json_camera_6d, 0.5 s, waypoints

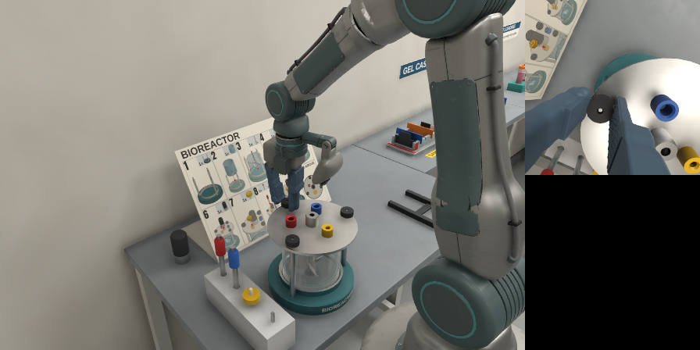R 67 65 917, 5 87 50, 80 26 -54, 26. Base. Camera 698, -4 -87 -49
{"arm": {"position": [0.067, 0.065, 0.917], "rotation": [0.598, -0.424, 0.680, 0.800, 0.263, -0.540], "gripper": 0.026}, "base": [0.000, 0.000, 0.000]}

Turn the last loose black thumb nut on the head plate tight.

{"arm": {"position": [0.053, 0.068, 0.913], "rotation": [0.970, 0.088, -0.229, -0.242, 0.488, -0.838], "gripper": 0.000}, "base": [0.000, 0.000, 0.000]}
